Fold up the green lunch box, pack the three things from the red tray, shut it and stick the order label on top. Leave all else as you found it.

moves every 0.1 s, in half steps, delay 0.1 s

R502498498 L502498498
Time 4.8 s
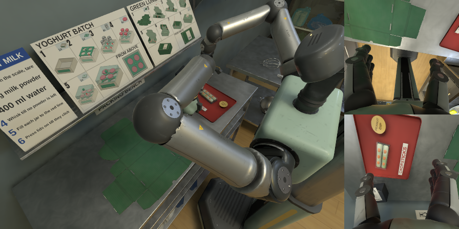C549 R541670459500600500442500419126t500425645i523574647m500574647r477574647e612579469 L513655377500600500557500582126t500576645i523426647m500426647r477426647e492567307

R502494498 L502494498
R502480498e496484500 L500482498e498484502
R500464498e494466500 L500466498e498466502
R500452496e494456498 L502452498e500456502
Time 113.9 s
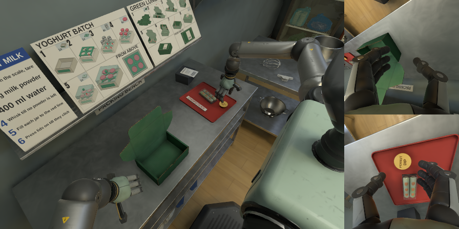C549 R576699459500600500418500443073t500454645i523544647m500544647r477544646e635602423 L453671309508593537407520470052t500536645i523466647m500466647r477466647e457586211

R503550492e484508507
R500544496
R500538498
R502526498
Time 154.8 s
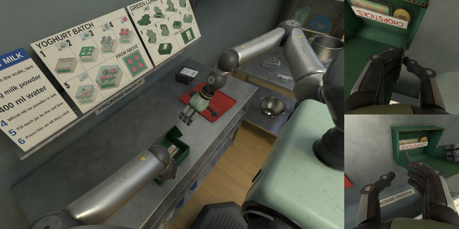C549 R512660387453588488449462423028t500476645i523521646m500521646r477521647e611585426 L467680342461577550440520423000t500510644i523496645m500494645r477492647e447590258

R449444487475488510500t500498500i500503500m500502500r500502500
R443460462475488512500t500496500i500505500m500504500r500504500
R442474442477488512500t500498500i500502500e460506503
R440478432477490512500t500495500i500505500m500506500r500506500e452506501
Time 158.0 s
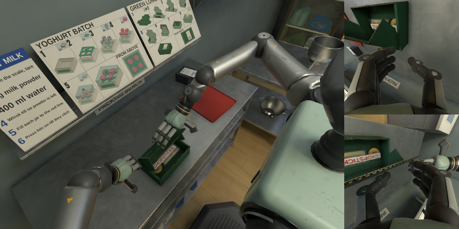C549 R485662353446567449470428438050t500466645i523534646m500534646r477534647e590596425 L449676332517583553433549444029t500524645i523477646m500477647r477477647e451593222

R502602504494508494500t500505499i500497500m500497500r500496499 L482520565513508477500t500501500i500499500m500499500r500499500
R502594504494508496500t500508498i500495499m500494499r500495499 L505518576511506479500t500505500i500496500m500495500r500495500
R502590506494508494500t500506499i500495499r500495499 L523520585509506479500t500501500i500499500m500499500r500499500
R502570504494506494500t500505500i500494500m500494500r500495500 L534520588509506481500t500504500i500496500m500496500r500496500
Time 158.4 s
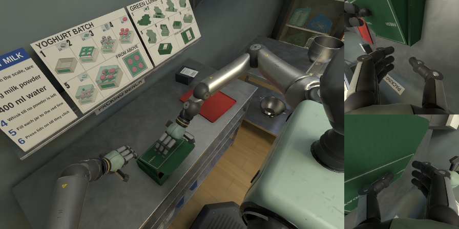C549 R485683354446567449463427443036t500476643i523530646m500530646r477529646e588608425 L446681348534573559441565453035t500527645i523475647m500475647r477475647e447598235

R504548502496506496500t500491503i500500501m500500501r500500501 L539518584507506484500t500501500i500499500m500499500r500499500
R511514491t500487504i500501501 L553516575505504490500t500504500i500496500m500496500r500496500e501526572
R525484480500502500500i500501500m500501500r500501500 L564510566t500501500i500499500m500499500r500499500
R547478459498506500500t500489502e524494506 L572508560t500504500i500496500m500496500r500496500
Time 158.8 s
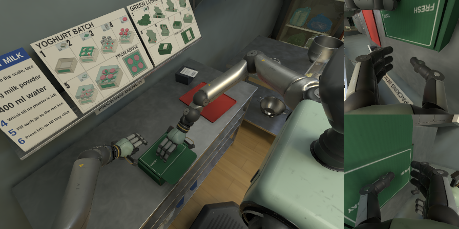C549 R487690353446567449459426446040t500470645i523529646m500528647r477528647e589614424 L457685368544567560446573458040t500530645i523472647m500472647r477472647e447606255

R566486442496512500500t500495501i500499500e532504506 L574508553500500500500t500506500i500494500m500494500r500494500
R576494435496516500500t500498500e536516504 L565508540
R572496437496514500500t500501499 L547512521
R543498459498508500500t500502499 L525508508
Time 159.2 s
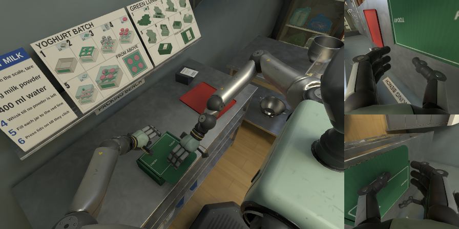C549 R503688340441566453454425453044t500467646i523528646m500528646r477528646e596616425 L471688377544567560446573458050t500535645i523466647m500466647r477466647e448609263

R513498487t500503499 L506502500
hold
Rt500502500
hold
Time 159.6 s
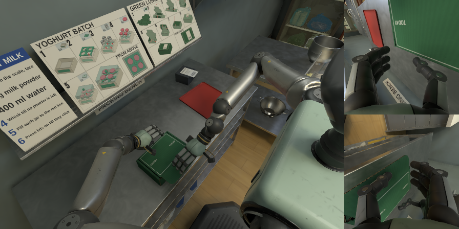C549 R504688338441566453453425454041t500469645i523528646m500528646r477528646e597617425 L471688377544567560446573458052t500535645i523466647m500466647r477466647e448609263

hold
hold
L502496498
R500500498
L502498498
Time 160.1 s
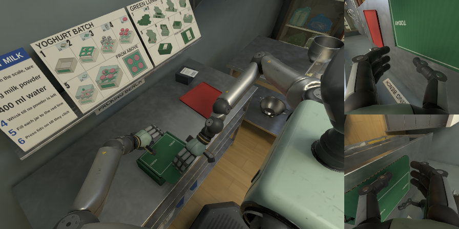C549 R504688338441565453453425454040t500470645i523528646m500528646r477528646e597617425 L472688377544567560446573458052t500535645i523466647m500466647r477466647e448609263

hold
hold
R510516501 L502518498
R516534503 L504534496
R512542503 L504524498
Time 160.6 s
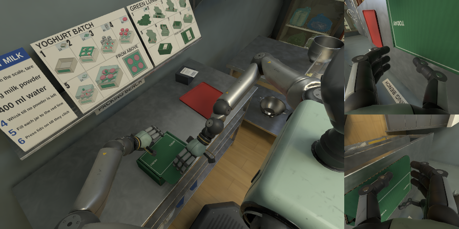C549 R506692339441565453453425454039t500471645i523528646m500528646r477528646e599619425 L472691377544567560446573459047t500531644i523466647m500466647r477466647e448611264

R506544500 Lt500506501
R504548498 Lt500509501
R502548498t500493502 Lt500511501
R502546500t500491502e490520493 L504508498t500512502
